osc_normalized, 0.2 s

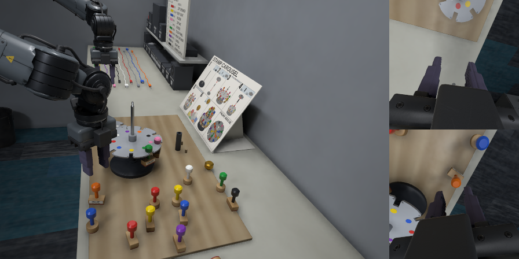R 161 -305 130, 0 0 -100, -75 -66 0, 34. L 143 203 169, 0 0 -100, -98 -20 0, 42. Base. Camera 246 -852 537, 23 85 -48, 97 -20 11

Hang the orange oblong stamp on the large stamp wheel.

[-0.015, -0.008, -0.108, -0.002, -0.003, 0.028, 0.29, 0.000, 0.000, 0.000, 0.000, 0.000, 0.000, 0.10, 0.000, 0.000, 0.000]
